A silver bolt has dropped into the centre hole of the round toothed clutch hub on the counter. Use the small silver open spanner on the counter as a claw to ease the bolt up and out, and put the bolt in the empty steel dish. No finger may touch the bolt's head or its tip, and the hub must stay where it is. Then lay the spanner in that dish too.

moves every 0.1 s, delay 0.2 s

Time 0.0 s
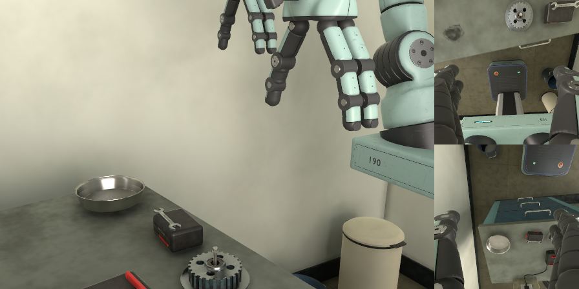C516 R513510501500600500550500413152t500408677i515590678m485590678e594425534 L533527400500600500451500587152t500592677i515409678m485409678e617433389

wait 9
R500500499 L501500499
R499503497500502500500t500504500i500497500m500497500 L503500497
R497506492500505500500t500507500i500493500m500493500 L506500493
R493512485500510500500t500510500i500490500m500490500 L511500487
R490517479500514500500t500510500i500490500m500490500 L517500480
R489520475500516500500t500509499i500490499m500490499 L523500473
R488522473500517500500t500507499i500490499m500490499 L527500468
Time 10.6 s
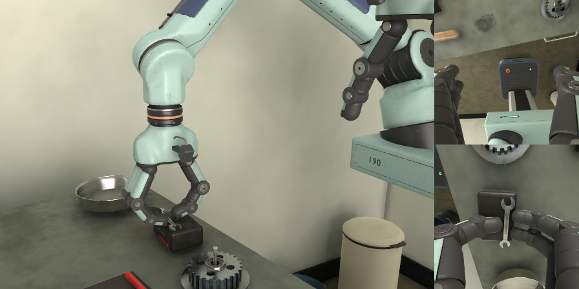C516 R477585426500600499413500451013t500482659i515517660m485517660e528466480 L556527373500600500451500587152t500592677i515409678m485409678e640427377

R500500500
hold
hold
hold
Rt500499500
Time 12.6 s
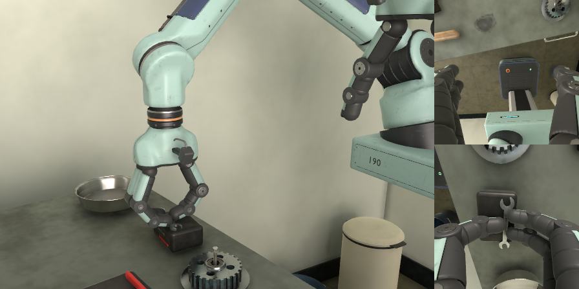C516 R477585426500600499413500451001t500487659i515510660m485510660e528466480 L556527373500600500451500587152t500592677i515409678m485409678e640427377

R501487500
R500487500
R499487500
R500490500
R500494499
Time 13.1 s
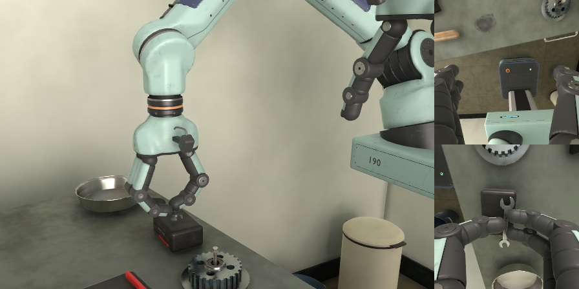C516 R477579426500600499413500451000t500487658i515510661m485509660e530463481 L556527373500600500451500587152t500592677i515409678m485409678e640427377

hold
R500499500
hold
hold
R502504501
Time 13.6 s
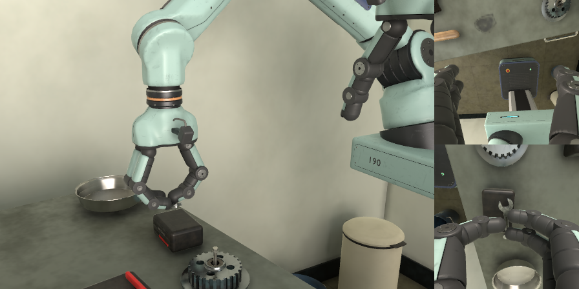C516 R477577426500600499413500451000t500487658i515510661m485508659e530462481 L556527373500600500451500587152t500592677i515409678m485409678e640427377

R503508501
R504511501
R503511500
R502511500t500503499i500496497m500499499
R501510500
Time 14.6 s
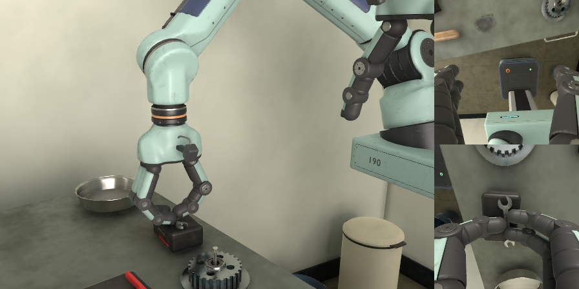C516 R479585426500600499413500451000t500487659i515510660m485508658e529465480 L556527373500600500451500587152t500592677i515409678m485409678e640427377

Rt500498500i500501500m500502500
R500500500t500497500i500503500m500504500
Rt500494501i500506500m500508501
Ri500506500
Rt500497500m500505501
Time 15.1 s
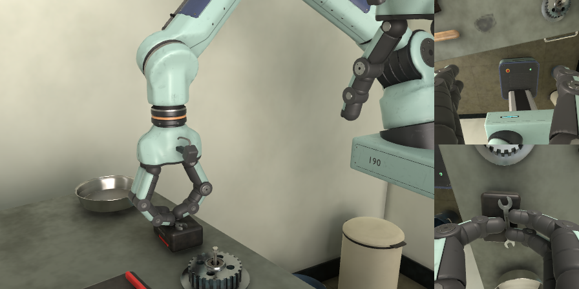C516 R479585426500600499413500451003t500486658i515512660m485510658e529465480 L556527373500600500451500587152t500592677i515409678m485409678e640427377

Rm500503501
hold
R500497500
R500494500t500499500i500501499m500502500
R499491501501495500500t500497500i500503500m500503500
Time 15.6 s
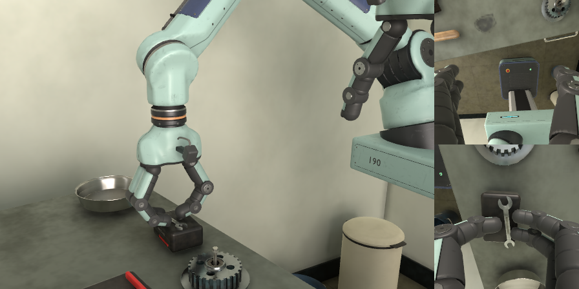C516 R478585426500600499413500451014t500481658i515518660m485517660e529465480 L556527373500600500451500587152t500592677i515409678m485409678e640427377

R498490502501491500500i500503500
R498492502500491500500
R499496501500494500500
R500499501
hold
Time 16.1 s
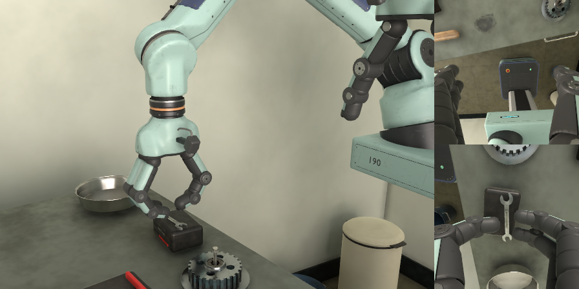C516 R478581427500600500418500442019t500478658i515520660m485520660e529463481 L556527373500600500451500587152t500592677i515409678m485409678e640427377

hold
R500500500500499500500t500503500i500496500m500497500
R500502500i500498499m500499499
R500504500500498500500t500502500i500499500m500499500
R499505500500497500500i500499500
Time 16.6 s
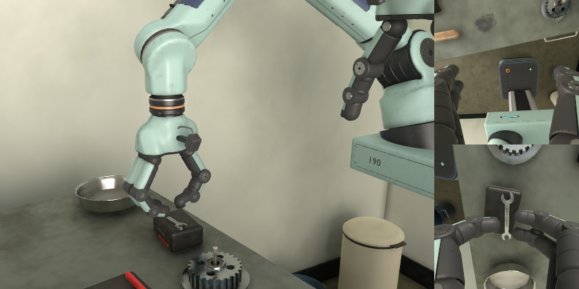C516 R478581427500600500420500440017t500480658i515519660m485519660e529463481 L556527373500600500451500587152t500592677i515409678m485409678e640427377

R499505500t500501499i500498499m500498499
R500505500500499500500t500499500i500500501m500500501
R500505500500499500500t500501500i500499500m500499500
R500505500t500500501
R500504500t500501500
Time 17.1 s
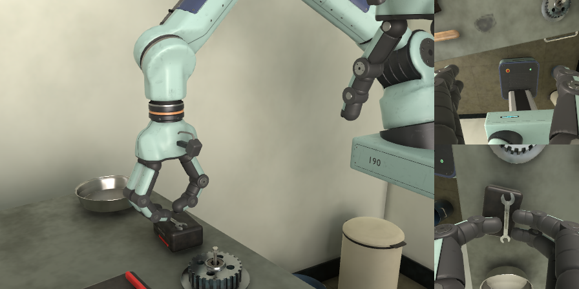C516 R478583427500600500422500437015t500481658i515518660m485518660e528465481 L556527373500600500451500587152t500592677i515409678m485409678e640427377

R500505500m500499500
R500505500
R500505500
R500500500t500500501
hold
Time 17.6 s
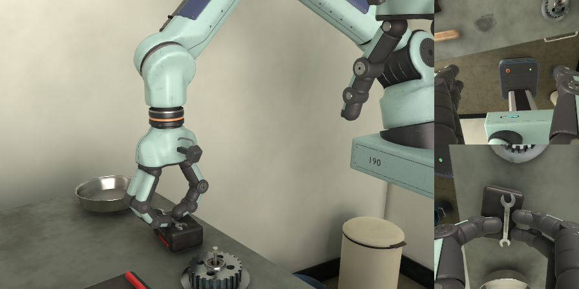C516 R477586427500600500422500437013t500482658i515517660m485517660e527466481 L556527373500600500451500587152t500592677i515409678m485409678e640427377

hold
hold
hold
hold
Rt500501500i500499500m500499500
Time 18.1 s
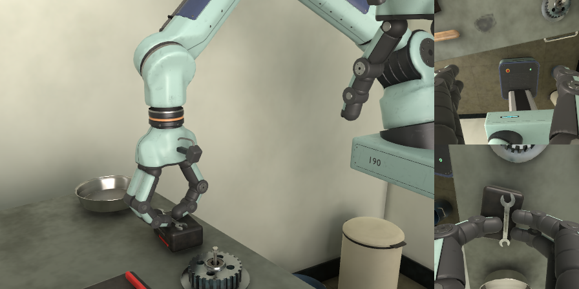C516 R477586427500600500422500437013t500482659i515517660m485517660e528466481 L556527373500600500451500587152t500592677i515409678m485409678e640427377

Rt500505500i500496500m500495500
hold
Rt500504500i500495500m500495500
Rt500504500i500495500m500495500
Rm500495500
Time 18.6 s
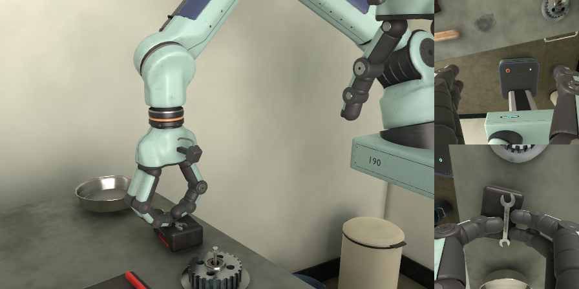C516 R477586427500600500422500437005t500486658i515513660m485513660e528466481 L556527373500600500451500587152t500592677i515409678m485409678e640427377

Rt500501500i500495500m500495500
Rt500500499i500499499m500499499
Rt500502497i500498498m500498498
Ri500499498m500499498
Rt500504498i500498499m500498499
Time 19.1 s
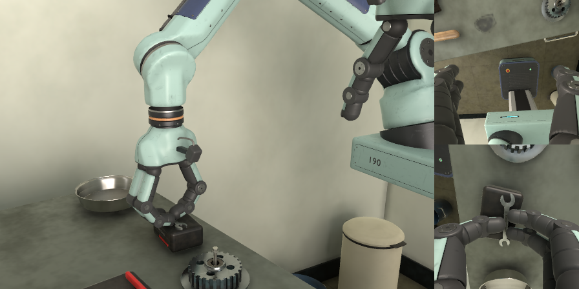C516 R477585427500600500422500437001t500487659i515510660m485510660e528466481 L556527373500600500451500587152t500592677i515409678m485409678e640427377

hold
hold
R500497500
R500494500
R501490500
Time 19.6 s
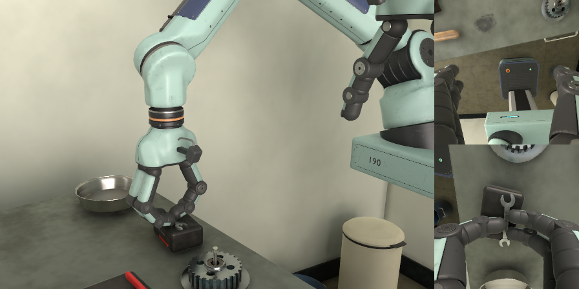C516 R477586427500600500422500437001t500487658i515510660m485510660e528466481 L556527373500600500451500587152t500592677i515409678m485409678e640427377

R501488500
R500487500
R499487500
R500489500
R500492500
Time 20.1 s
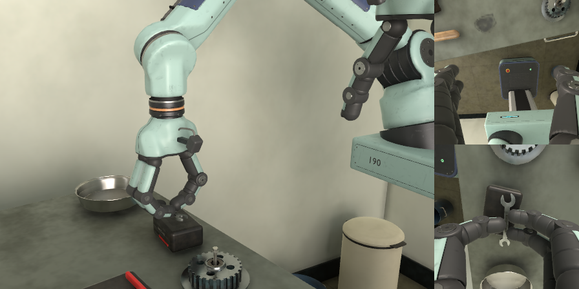C516 R478581427500600500422500437001t500487658i515511660m485510660e529463482 L556527373500600500451500587152t500592677i515409678m485409678e640427377

hold
hold
hold
R503499496500499500500
R507499492500498500500
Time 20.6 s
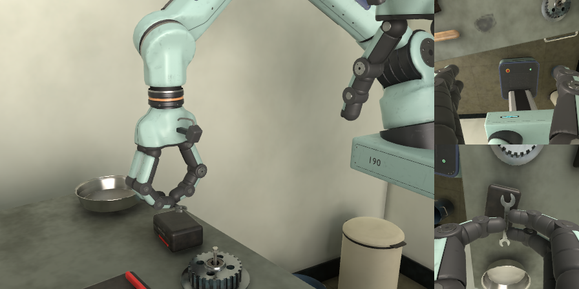C516 R477577427500600500422500437001t500487658i515511660m485510660e530462482 L556527373500600500451500587152t500592677i515409678m485409678e640427377

R514499486500496500500
R521500480500494500500
R528500473500493501500
R532499468500492501500
R534499466500491500500
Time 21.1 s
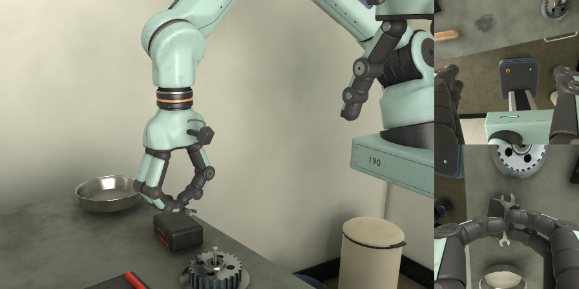C516 R484577420500600500427500432001t500487658i515511660m485510660e533460478 L556527373500600500451500587152t500592677i515409678m485409678e640427377

R534499466499490500500
R535500466499490500500
R535500466500491500500
R534500466500491500500
R530502468499491500500
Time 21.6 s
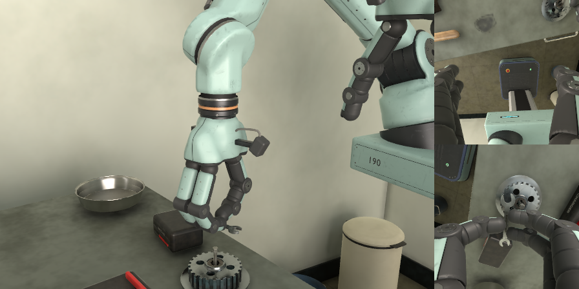C516 R501577404499600499438499421001t500487658i515511660m485510660e537459470 L556527373500600500451500587152t500592677i515409678m485409678e640427377

R521510477499494500500
R511517487500496500500
R503517495500498500500
R499512499
R498506501
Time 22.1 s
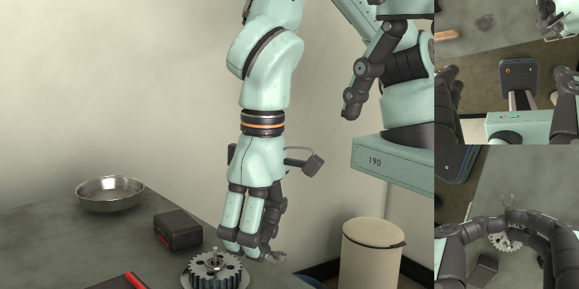C516 R514581390499600499449499414001t500487658i515511660m485510660e541461459 L556527373500600500451500587152t500592677i515409678m485409678e640427377

hold
hold
hold
R499500501
R497502501499500501500
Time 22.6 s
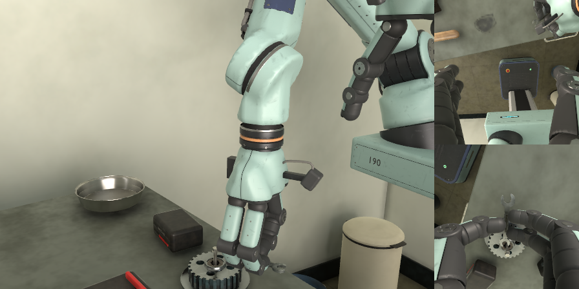C516 R514584390499600499450499414001t500487658i515511660m485510660e540463458 L556527373500600500451500587152t500592677i515409678m485409678e640427377

R494504502498500501500
R491504503498500501500
R491503503
R492502503499500500500
R492501503e494504505
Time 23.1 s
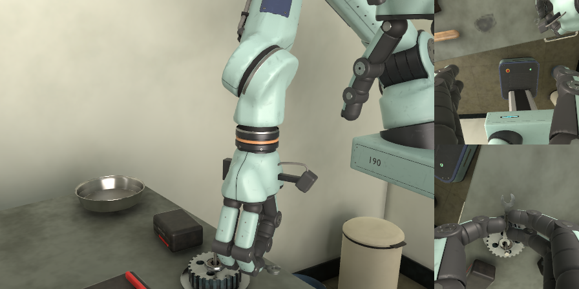C516 R511586390498600497450496414001t500487658i515511660m485510660e539464459 L556527373500600500451500587152t500592677i515409678m485409678e640427377

R493500502e495503504
R494500501e497502502
R496499501e499501501
R498498501500500501500e501499500
R499496501501501503500e505495498
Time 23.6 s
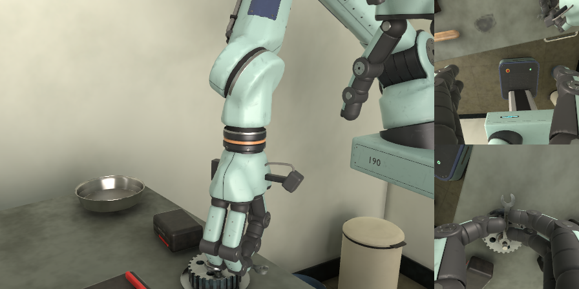C516 R507586391498600496450496414001t500487658i515511660m485510660e537465461 L556527373500600500451500587152t500592677i515409678m485409678e640427377

R501494500502500505500
R502493499502500507500
R502490499502500510500
R502488500503500510500
R502484500503500507500
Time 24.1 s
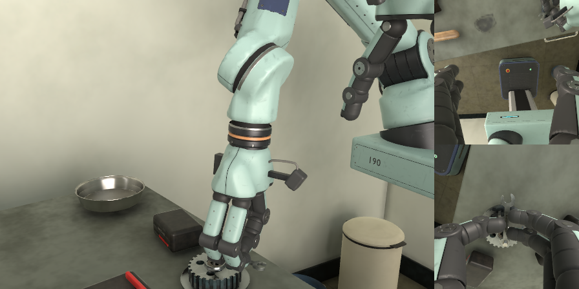C516 R507584392491600498450494414001t500487658i515511660m485510660e540462460 L556527373500600500451500587152t500592677i515409678m485409678e640427377

R501483500
R500483500500500501500
R500485500
R501489500
R500493499
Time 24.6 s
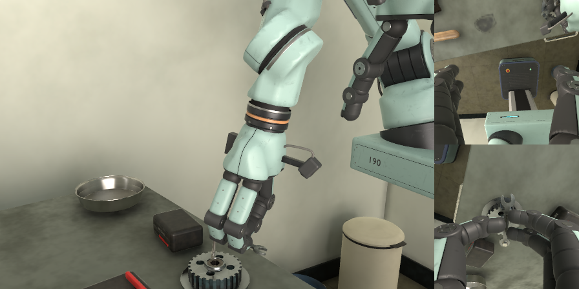C516 R507575392481598501450491414001t500487658i515511660m485510660e548455459 L556527373500600500451500587152t500592677i515409678m485409678e640427377

hold
R500499500
hold
hold
R499498502501500499500
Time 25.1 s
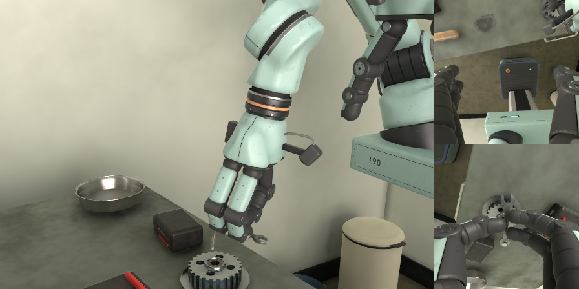C516 R507573392481598501451491414001t500487658i515511660m485510660e548454459 L556527373500600500451500587152t500592677i515409678m485409678e640427377

R496496504503501499500
R492495508504501499500
R488495513504501499500
R482496520
R477498525
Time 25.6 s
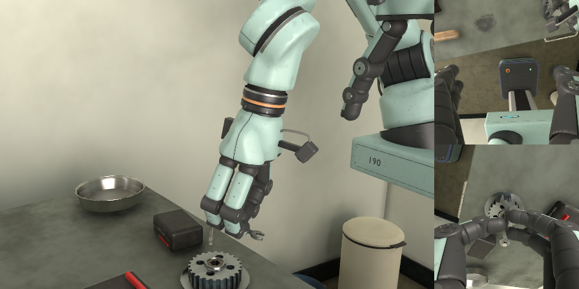C516 R506571393482598504450495414001t500487658i515511660m485510660e548455459 L556527373500600500451500587152t500592677i515409678m485409678e640427377

R473499530
R471500533
R469500534
R469500534
R469500534t500503499i500497499m500497498
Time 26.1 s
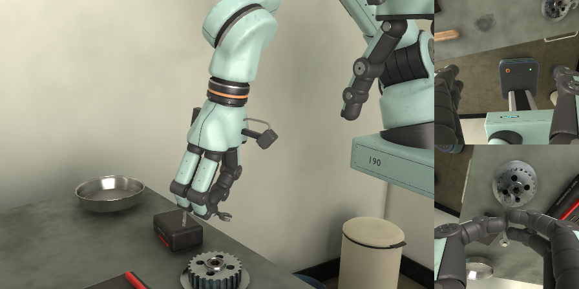C516 R491570409483598506449496414001t500487658i515511660m485510660e542454470 L556527373500600500451500587152t500592677i515409678m485409678e640427377

R470499534
R470499534
R469500534
R469500534
R469500534
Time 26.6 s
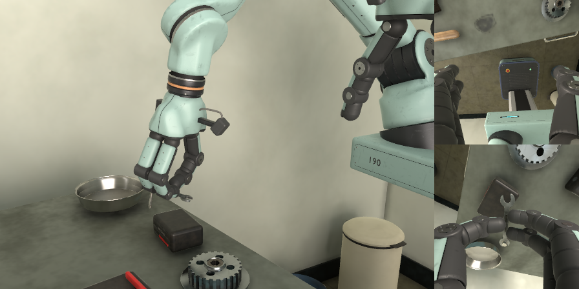C516 R475570427483598506449497414001t500487659i515510660m485510660e536455481 L556527373500600500451500587152t500592677i515409678m485409678e640427377

R470499534
R470499533
R472501531
R476503527
R483508519e490510511
